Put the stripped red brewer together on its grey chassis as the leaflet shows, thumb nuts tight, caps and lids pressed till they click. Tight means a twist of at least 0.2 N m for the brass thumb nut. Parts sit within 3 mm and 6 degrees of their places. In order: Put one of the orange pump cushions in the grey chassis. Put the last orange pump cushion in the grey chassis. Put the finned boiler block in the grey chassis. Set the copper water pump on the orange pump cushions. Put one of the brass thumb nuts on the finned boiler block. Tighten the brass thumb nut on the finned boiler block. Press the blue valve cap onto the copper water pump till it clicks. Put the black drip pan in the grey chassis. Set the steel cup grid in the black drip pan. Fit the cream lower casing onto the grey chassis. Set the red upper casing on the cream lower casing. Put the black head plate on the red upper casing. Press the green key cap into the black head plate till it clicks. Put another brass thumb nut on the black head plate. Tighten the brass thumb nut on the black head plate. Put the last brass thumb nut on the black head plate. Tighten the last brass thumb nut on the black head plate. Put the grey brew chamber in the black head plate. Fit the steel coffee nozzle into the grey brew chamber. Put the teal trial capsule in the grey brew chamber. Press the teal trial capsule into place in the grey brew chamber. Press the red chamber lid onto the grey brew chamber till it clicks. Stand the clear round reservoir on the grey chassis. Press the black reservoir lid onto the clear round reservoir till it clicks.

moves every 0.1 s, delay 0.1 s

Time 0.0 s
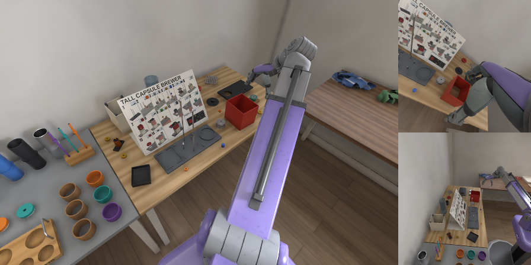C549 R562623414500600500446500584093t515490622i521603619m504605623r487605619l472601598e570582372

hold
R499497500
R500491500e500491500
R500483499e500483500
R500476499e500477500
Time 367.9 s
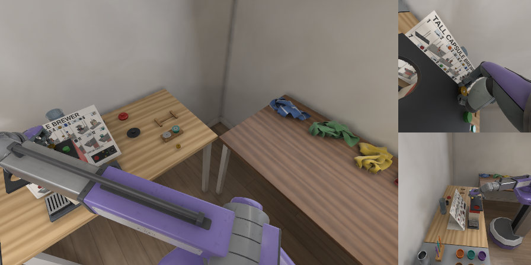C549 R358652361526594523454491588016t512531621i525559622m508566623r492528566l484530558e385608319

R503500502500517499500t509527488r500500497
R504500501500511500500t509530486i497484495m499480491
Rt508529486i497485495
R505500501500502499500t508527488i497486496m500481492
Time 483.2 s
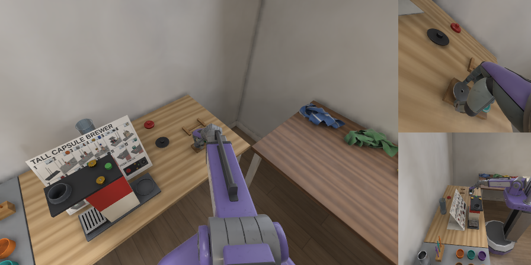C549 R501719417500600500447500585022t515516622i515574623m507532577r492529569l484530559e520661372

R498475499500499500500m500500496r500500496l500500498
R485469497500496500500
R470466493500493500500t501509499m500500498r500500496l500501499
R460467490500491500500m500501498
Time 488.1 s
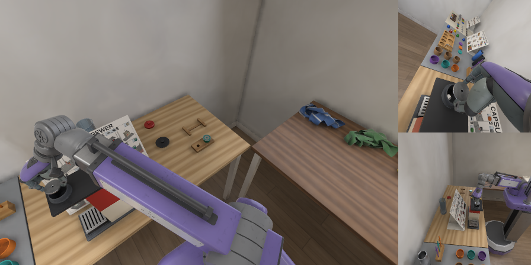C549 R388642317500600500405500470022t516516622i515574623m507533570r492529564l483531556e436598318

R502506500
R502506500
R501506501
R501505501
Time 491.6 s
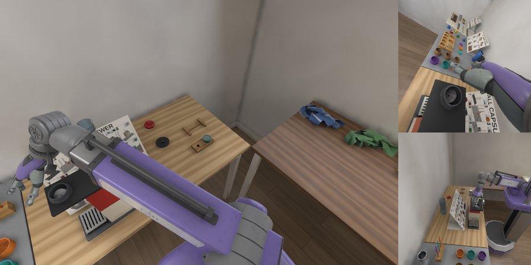C549 R388639316501600500405501469030t568594580i525639594m504641607r483623609l460598598e435595318

Rt499498503i497488512m500494505r500508493l499509492
Rt497485510i492461527m499466519r500485510l501496503
R501499500t488473512i491433526m500418510r503438518l507467516
Rt476462506i496432513m502406481r506410497l516433506
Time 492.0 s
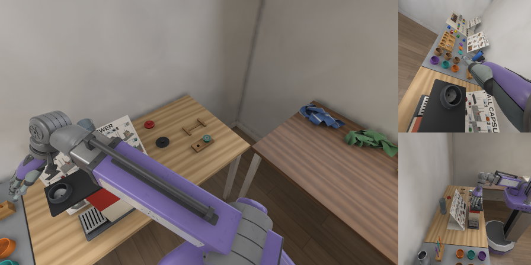C549 R388639317501600500405501469010t557593584i520614614m503622618r483626607l459611590e435595318

Rt469459495i500451500r507421470l519431483
Rt478471493i501476496l511453471
Rt488486494i500490498m501494492l508482478
Rt495495497m501496492r501496492l505496491
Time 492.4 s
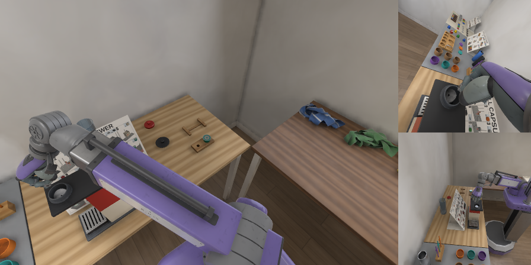C549 R388639317501600500405501469000t526549583i517553620m506540594r490535587l478534578e435595318

R502499500499501501500r501497493l502499495
R505499501496501506500t498498499
R508500502493501511500i500498499
R506499501494501509500
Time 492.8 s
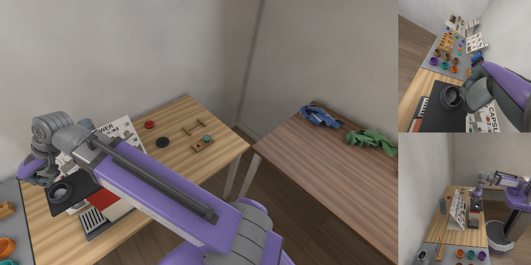C549 R389639317495600496405494470000t522546580i517551620m506537587r491531579l481532571e440598320

R503499500t499499500
hold
Rt499500500
R502500501
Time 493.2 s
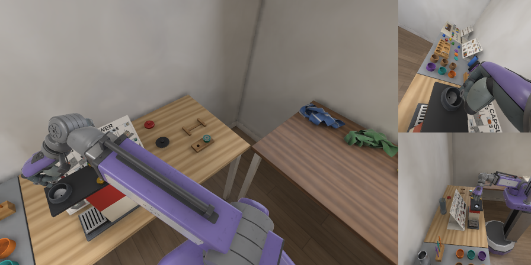C549 R389639316490599492405488471000t522545580i518550619m506537587r491531578l481532571e441599320

R502505501
R501511501
R501513500
R501512500
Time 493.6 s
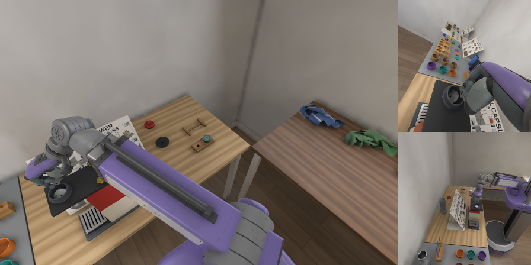C549 R389642317490599492405488471000t522545580i518550619m506537587r491531578l481532571e441601320

R502513500500499500500
R502513501
R501513501
R501512501
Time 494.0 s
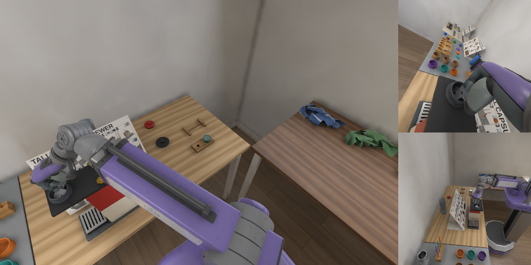C549 R390649317490599492405488470000t522545580i518550619m506537587r491531578l481532571e442607321

R501508502
R501505503
R500504504
R500503504
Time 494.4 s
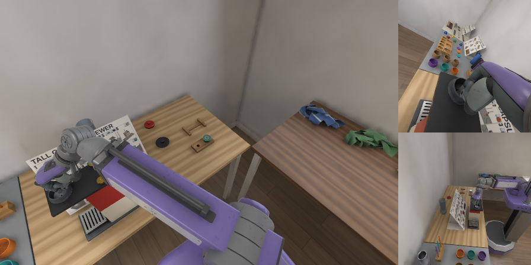C549 R389652318490599492405488470000t522545580i518550619m506537587r491531578l481532571e441609322

R500502505i499503501
R500503505
R500503504i499503501
R500503504
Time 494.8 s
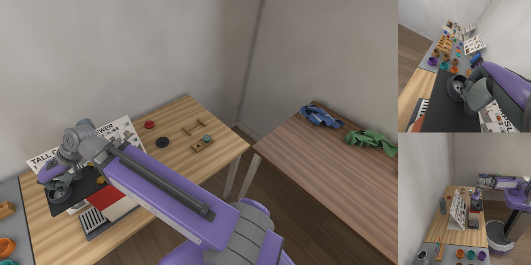C549 R389653320490599492405488470000t522545580i517552620m506537587r491531578l481532571e441611323

R500503504
R500505505i500501500
Ri500501500
Ri500497499
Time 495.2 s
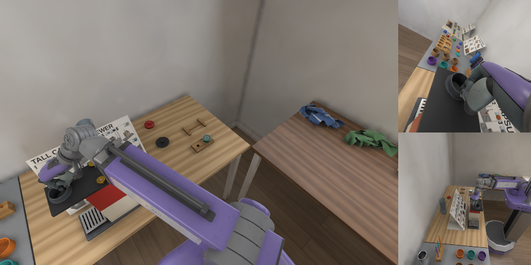C549 R388654321490599492405488470000t522545580i517552620m506537587r491531578l481532571e440611324

Ri500499500
Rt499500500
R501499500i500499500
R501492500
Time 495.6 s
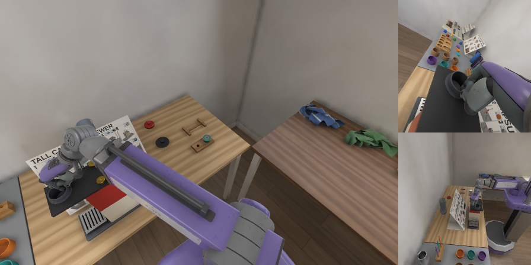C549 R388655321490599492405488470000t521545580i517551620m506537587r491531578l481532571e440611324

R501485499
R502481499
R502480499500500501500
R502481500
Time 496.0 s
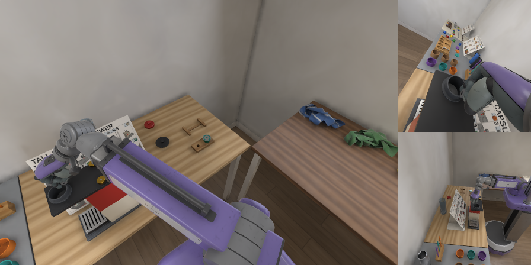C549 R389648321490599492405488470000t521545580i518550619m506537587r491531578l481532571e441606324

R501480500
R501481499
R501482498501500499500
R499488492504500494500
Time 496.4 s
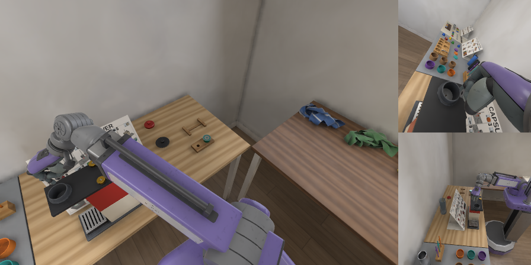C549 R389640320490599493405488470000t521545580i518550619m506537587r491531578l481532571e440599323

R497495486507500489500
R498499489506500491500
hold
hold
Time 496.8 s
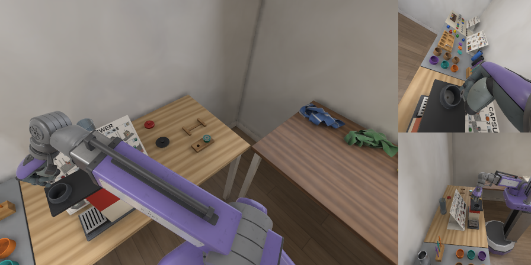C549 R388639317501600500405501470000t521545580i518550619m506537587r491531578l481532571e435595318

hold
hold
Rt499500506i499508502m500502503
Rt497490526i500525504m499512518
Rt495466539i502540502m498538533
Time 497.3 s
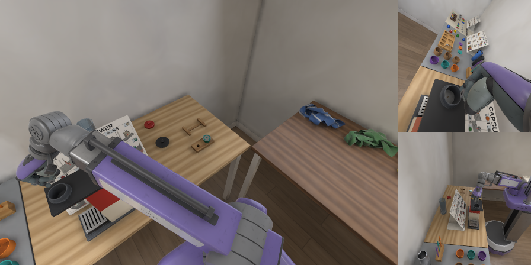C549 R388639317501600500405501470000t521545581i517552620m506537588r491531578l481532571e435595318

Rt495449533i504541498m500558531l501500500
Rt497456516i504525497m501553516
Ri505514496m501530502l501500500
Rt499491499m501513499
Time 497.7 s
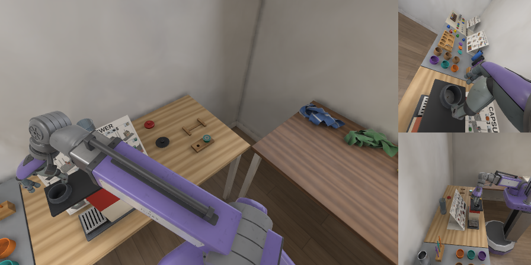C549 R388639317501600500405501470088t516495623i521599621m506597624r491531578l481532570e435595318

hold
R502499503t500500499i500498501m500498500
R505500517500505500500t500504500i500494502m500493500
R509501533500511500500t500508500i500491503m500490500
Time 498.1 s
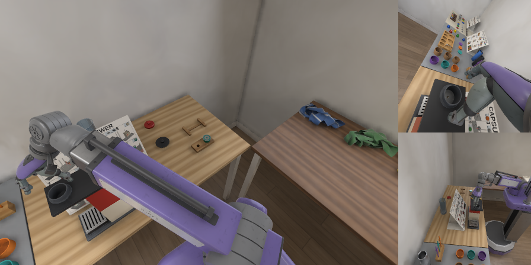C549 R388639317501600500405501470093t515491622i524603619m506604623r491531578l481532570e435595318

R514502544500514500500t500510500i500490502m500489500
R517503550500516500500t500511500i500495501m500496500
R519503550500516500500t500505500i500497501m500496500
R521504550501517500500t500504500i500497501m500497500
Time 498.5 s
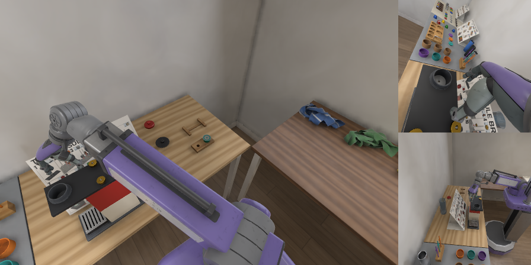C549 R394640337501600499400501491073t515503622i524592622m506592623r491531578l481532570e442597331

R523507549501517500500i500495501m500498500r500500499l501500500
R525511547501516500500t500511500i500491501m500494500r500499497l501500498
R526514545501515500500t499500500i500501500m500499500r500500499l501500500
R528517543501515500500t500505500i500499500m500496500
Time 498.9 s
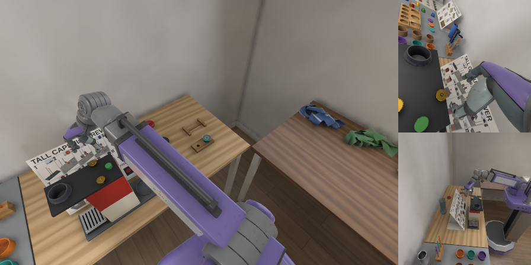C549 R404644357500600499401500515061t515510622i524585623m506587623r491531577l482532569e451600342

R529520542501515500500t500495500i500504500m500502500
R530521540501515500500
R532522538501515500500t500496500
R532522537501515500500
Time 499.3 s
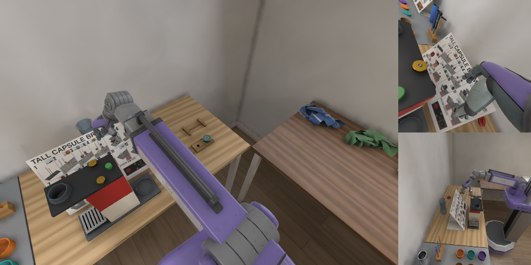C549 R416653374500600499407500536067t515507622i524589623m506589623r491531578l482532570e461608351

R534523536501515499500
R535523535501515499500
R537523534501514500500
R537522532501514500500
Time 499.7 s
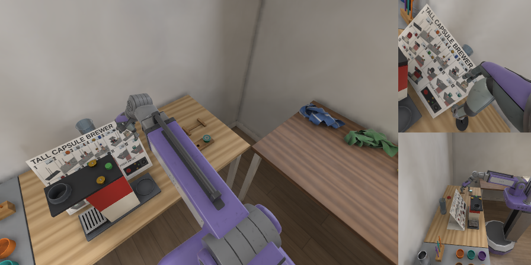C549 R430663390500600499417500556068t515506622i524589623m506589623r491531578l482532570e471616358

R539522531500515499500
R540522529500515499500
R541522528501514499500
R542523526501514499500
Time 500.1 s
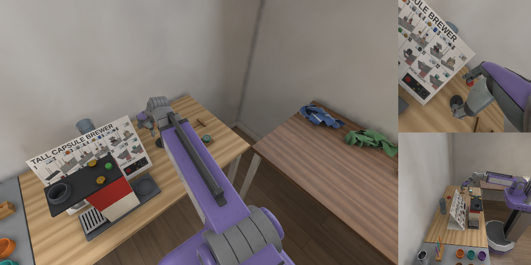C549 R446673403499600498431501572068t515506622i524589623m506589623r491531578l482532570e481623364

R543523525501514499500
R544522524501515500500
R544522521501514500500
R546522520501514499500
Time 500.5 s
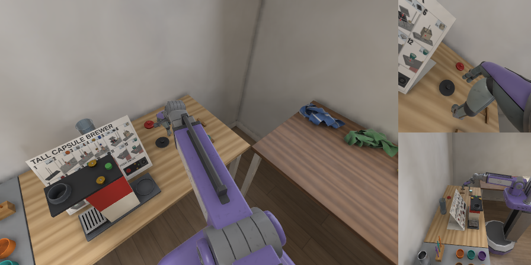C549 R464682413499600499447500585068t515506622i524589623m506589623r491531578l482532570e492632369

R546522518500515499500
R546522517500515499500
R547522515501514499500
R549523513501514499500
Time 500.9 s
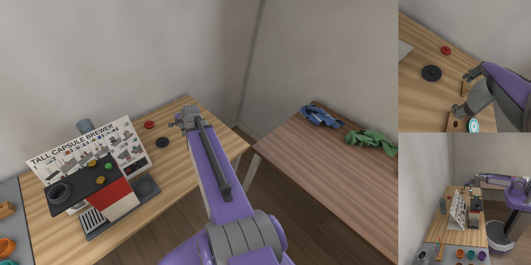C549 R484692421499600499466500594068t515506622i524589623m506589623r491531578l482532570e504639372

R548522511500514499500
R548522510500514499500
R545521508500513499500
R540519506501512499500
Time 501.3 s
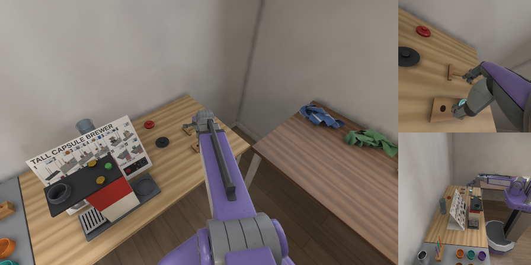C549 R504702425499600499485500599068t515506622i524589623m506589623r491531578l482532570e516647375

R527519503501508499500
R514518501500504499500
R505512500500502499500
hold
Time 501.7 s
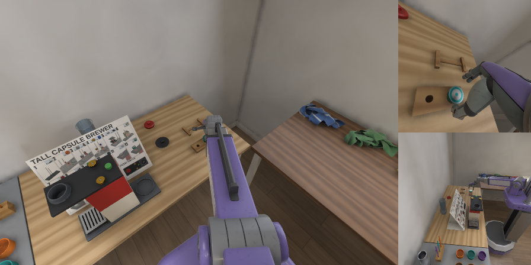C549 R513709427499600500495500600068t515506622i524589623m506589623r491531578l482532570e520652375

hold
R500499500
R500501500t500502500m500499500
R500508499t500506500i500497500m500495500
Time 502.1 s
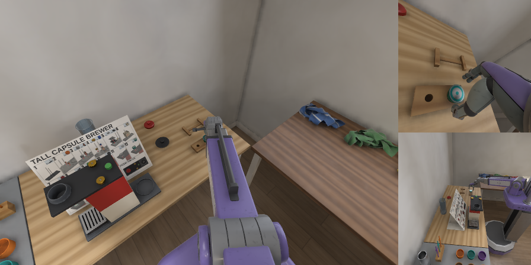C549 R514710427500600500496500600068t515506622i524589623m506589623r491531578l482532570e520653375

R500516498t500509500i500493500m500492500
R500516499t500511500i500491500m500490500
R500513499i500490500m500489500
R500509499t500505500i500489500m500489500
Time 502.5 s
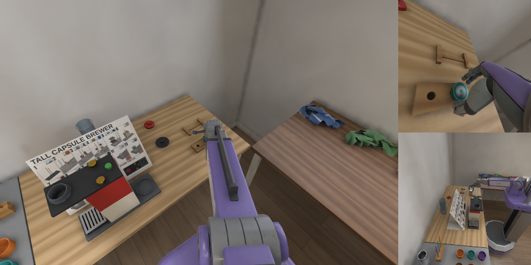C549 R513716427500600500496500600049t515516622i524581623m506579623r491531578l482532570e520658375

R501505500t500504500i500489500m500497500
Rt500496499i500501500m500500499
Rt500502499i499501500m500499499r500499496l501500497
R500500499t500502499i499499499m500497499l502499496
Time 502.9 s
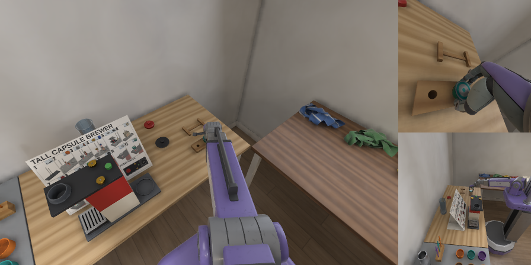C549 R514718427500600500496500600042t515517622i524575623m506574623r491531578l482532570e520660375

Rt500507499i500494499m500493499r500499496
Ri500494499r500499496l502499496
Rt500507499i500494500m500494499r500499496l501499496
Rt501507499m500494499r500499496l501499496
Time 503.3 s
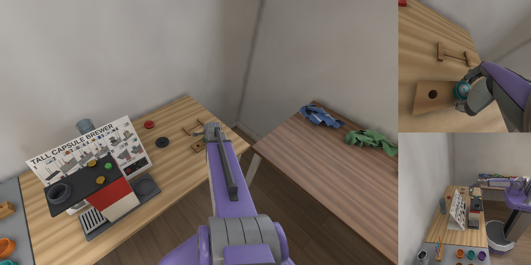C549 R514718427500600500496500600038t515519622i524573623m506571623r492530574l483531565e520660375

Rt501506499i499496500m500495499r500499496l501500497
Rt501505499i499497499m500496499r500499496
Rt501506499m500495499r500499496l500501499
Rt501507499i500496500r500500496l500501499
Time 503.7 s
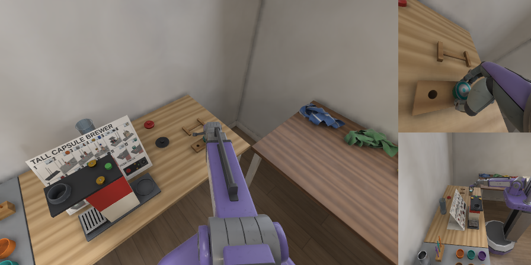C549 R514718427500600500496500600038t515519622i524573623m506571623r492529569l484530560e520660375

Rt501505499i500497500m500496499
hold
Rt501506499i499496499r500501498
Rt501507499m500495499
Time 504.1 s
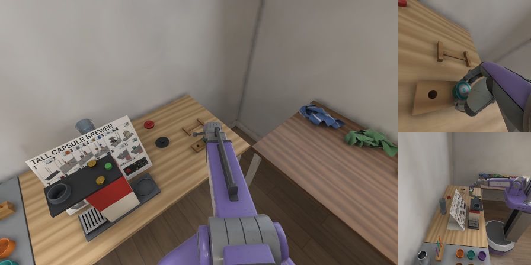C549 R514718427500600500496500600038t515519622i524573623m506571623r492529567l483531559e520660375

Ri499495500m500494499r500500497l501500500
Ri500496500l501500499
hold
Rm500494498r499500497
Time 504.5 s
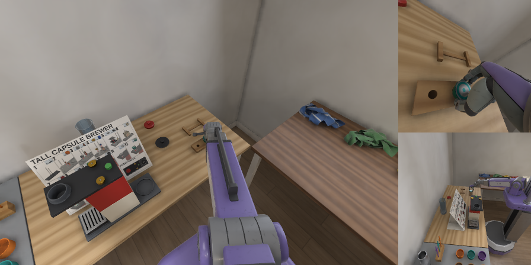C549 R514718427500600500496500600038t515519622i524573623m506571623r492529565l483531558e520660375

hold
hold
R500487499
R498475499500499500500
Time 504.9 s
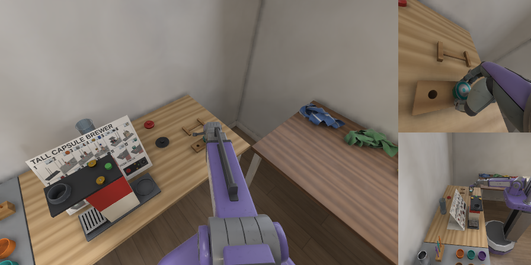C549 R514718427500600500496500600038t516519622i524573623m506570623r492529564l483531557e520660375

R485469497500496500500t500506499m500496499
R470470496500492500500t500505499i499498499r500501499l500500502
R460472494500488499500t500506499i499497500r500501500l500500503
R455472491500486500500t500507499
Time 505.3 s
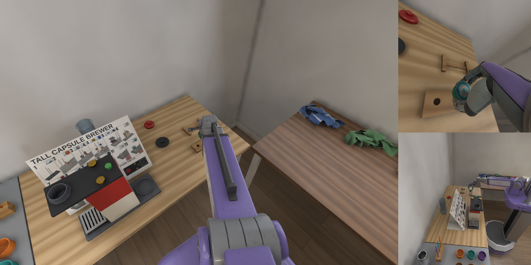C549 R505705425500600500488500599038t516518622i524572623m506570623r492529564l483531557e516650374

R453473489500486500500t500508499i500497500l501500501
R453475488500486501500t500509499m500495499r500500498l501500500
R452475486500485501500l501500499
R454475484500486501500i499496499
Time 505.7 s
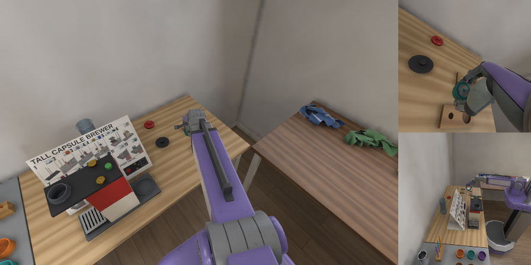C549 R483693420501600500465500594038t516518622i524572623m507570623r492529565l483531558e501639371

R454475482499486501500
R456475481499486501500
R456475480500485501500
R457475478500485501500
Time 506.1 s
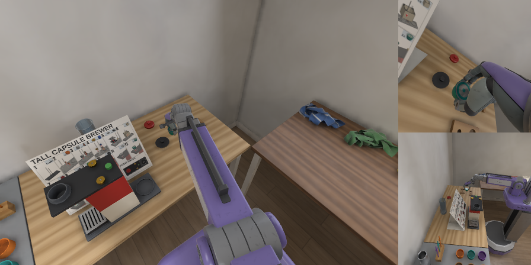C549 R463682412501600500446500584038t516518622i523572623m507570623r492529564l483531557e490630367

R458475476500486501500
R459474475500486500500
R459474473499485500500
R461475472499485501500
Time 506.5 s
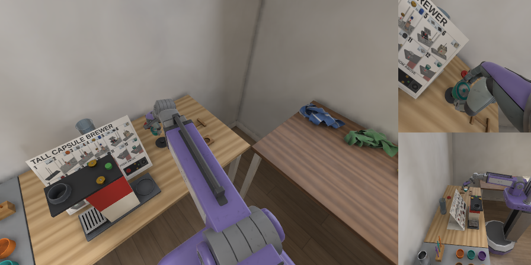C549 R445672402502600501430501571038t516518622i523572623m507570623r492529564l483531557e478622362

R462475471499486501500
R463475469500486501500
R464474468500485501500
R465473466499485501500
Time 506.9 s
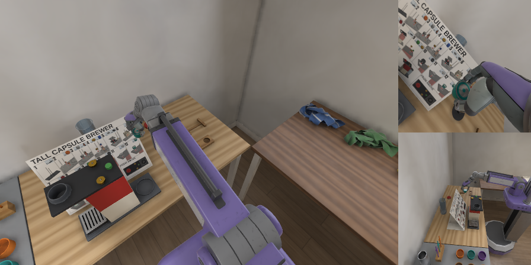C549 R431663390501600501418500557038t516518622i523572623m507570623r492529564l483531557e471615357

R467474465499485501500
R468474464499485501500
R470474463499486500500
R471474462499486500500
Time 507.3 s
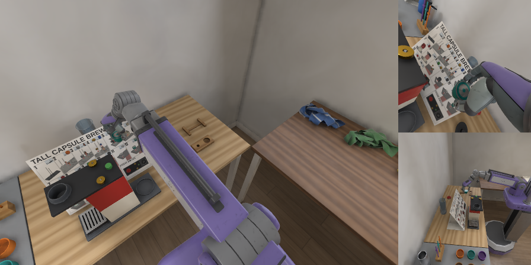C549 R415650373502600501407501536038t516518622i523572623m507570623r492529564l483531557e458604348

R473474461500485501500i500498500m499495498l501500500
R474474459500485501500
R475477457499485501500
R476480456499484500500
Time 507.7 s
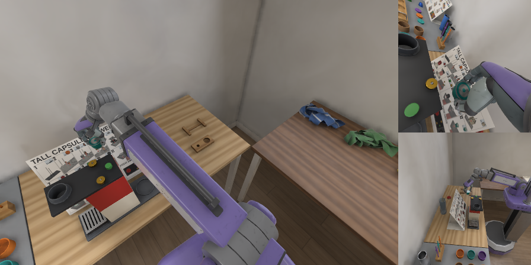C549 R403640356501600502401501515038t516518622i524572623m506570623r492529564l483531557e449596339

R477485454499484500500
R478491452499483501500
R480495450499483501500
R483498450499484500500
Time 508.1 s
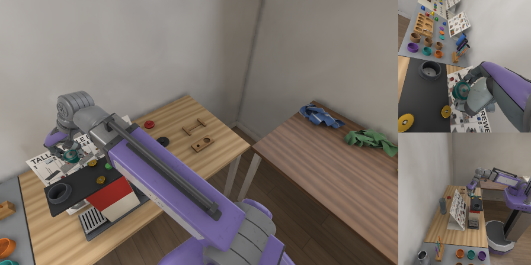C549 R394636336501600502400501490038t516518622i524573623m506570623r492529564l483531557e441592328

R486502452499484500500
R489506458499486501500
R494511470499490501500
R497513483499494500500
